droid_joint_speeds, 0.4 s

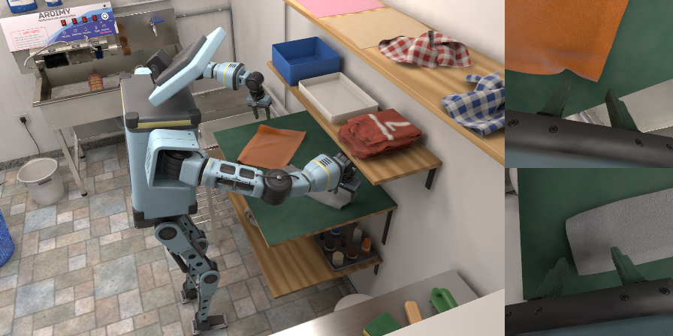R joints 81 29 -73 50 78 -74 -16, 632 -285 923, 15 16 -98, -56 83 5, 66. L joints 85 57 -85 98 76 -78 -90, 494 333 962, 14 0 -99, -73 67 -11, 54. Torso joints 509. Base. Camera -31 -1358 2092, 20 75 -64, 95 -30 -5

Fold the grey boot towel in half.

[0.02, -0.25, -0.02, -0.48, 0.01, -0.08, -0.18, 0.40, 0.00, 0.00, 0.00, 0.00, 0.00, 0.00, 0.00, 0.51, 0.000, 0.000, 0.000, 0.000]
